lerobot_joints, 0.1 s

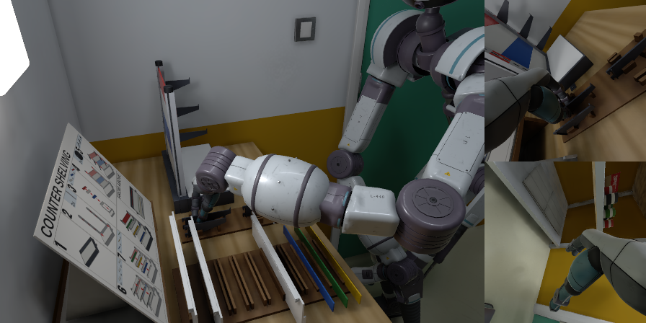R joints 50 0 -123 67 9 -109 109, 234 -2 364, -10 -67 -73, 98 -18 3, 119, tips 21 -14 152, 30 130 154, 6 130 154. L joints 87 42 -62 83 91 -59 -59, 837 160 896, 27 -1 -96, -11 99 -5, 0, tips 21 -47 154, 34 -67 155, 9 -68 155. Torso joints 454. Base. Camera 838 1021 1534, -13 -87 -48, -99 16 -3
{"right_j1.pos": 50.1, "right_j2.pos": -0.3, "right_j3.pos": -122.6, "right_j4.pos": 66.8, "right_j5.pos": 9.2, "right_j6.pos": -109.2, "right_j7.pos": 108.5, "right_grip.pos": 100, "right_thumb_x.pos": 21.3, "right_thumb_y.pos": -13.6, "right_thumb_z.pos": 151.9, "right_index_x.pos": 29.9, "right_index_y.pos": 129.7, "right_index_z.pos": 153.6, "right_middle_x.pos": 5.8, "right_middle_y.pos": 130.3, "right_middle_z.pos": 154.5, "left_j1.pos": 86.9, "left_j2.pos": 42.0, "left_j3.pos": -62.1, "left_j4.pos": 83.3, "left_j5.pos": 91.2, "left_j6.pos": -58.7, "left_j7.pos": -58.8, "left_grip.pos": 0, "left_thumb_x.pos": 21.4, "left_thumb_y.pos": -47.0, "left_thumb_z.pos": 153.7, "left_index_x.pos": 33.7, "left_index_y.pos": -67.5, "left_index_z.pos": 154.7, "left_middle_x.pos": 9.0, "left_middle_y.pos": -67.9, "left_middle_z.pos": 154.7, "t1.pos": 453.6, "forward.pos": 0.0, "left.pos": 0.0, "turn_left.pos": 0.0}

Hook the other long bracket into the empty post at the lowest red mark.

{"right_j1.pos": 50.1, "right_j2.pos": -0.3, "right_j3.pos": -122.6, "right_j4.pos": 66.8, "right_j5.pos": 9.2, "right_j6.pos": -109.3, "right_j7.pos": 108.6, "right_grip.pos": 100, "right_thumb_x.pos": 21.2, "right_thumb_y.pos": -13.5, "right_thumb_z.pos": 151.9, "right_index_x.pos": 30.0, "right_index_y.pos": 129.5, "right_index_z.pos": 153.6, "right_middle_x.pos": 5.7, "right_middle_y.pos": 130.2, "right_middle_z.pos": 154.5, "left_j1.pos": 86.9, "left_j2.pos": 42.0, "left_j3.pos": -62.2, "left_j4.pos": 83.4, "left_j5.pos": 91.2, "left_j6.pos": -58.8, "left_j7.pos": -58.7, "left_grip.pos": 0, "left_thumb_x.pos": 24.9, "left_thumb_y.pos": -76.7, "left_thumb_z.pos": 140.6, "left_index_x.pos": 31.2, "left_index_y.pos": -54.3, "left_index_z.pos": 148.8, "left_middle_x.pos": 7.6, "left_middle_y.pos": -56.3, "left_middle_z.pos": 147.6, "t1.pos": 453.6, "forward.pos": 0.0, "left.pos": 0.0, "turn_left.pos": 0.0}
